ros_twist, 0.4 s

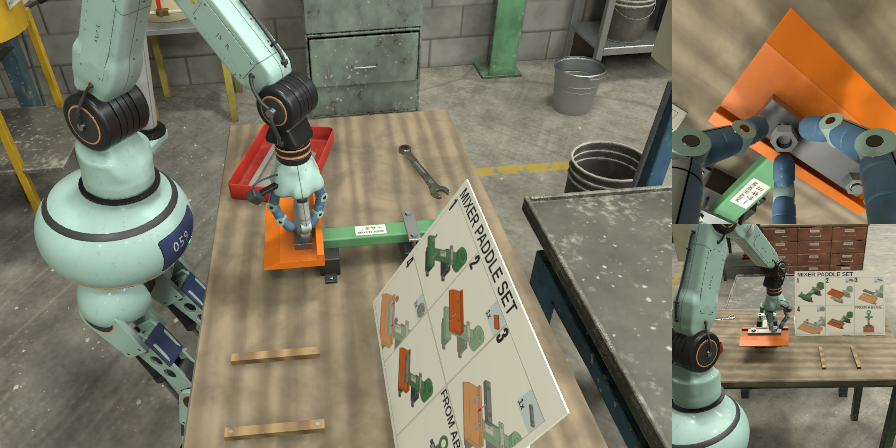R 392 -100 126, 1 1 -100, -47 88 0, 28, tips 0 -22 147, 19 11 146, -19 11 146. Base. Camera 683 -880 783, -22 75 -62, 97 24 -4

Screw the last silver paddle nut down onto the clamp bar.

twist: {linear: {x: 0.000, y: 0.000, z: 0.000}, angular: {x: 0.00, y: 0.00, z: 0.00}}
gripper: {position: 0.013}
thumb: {thumb_x: 0.000, thumb_y: 0.026, thumb_z: 0.000}
index: {index_x: -0.015, index_y: -0.012, index_z: 0.004}
middle: {middle_x: 0.016, middle_y: -0.010, middle_z: 0.002}
cmd_vel: {linear: {x: 0.000, y: 0.000}, angular: {z: 0.000}}
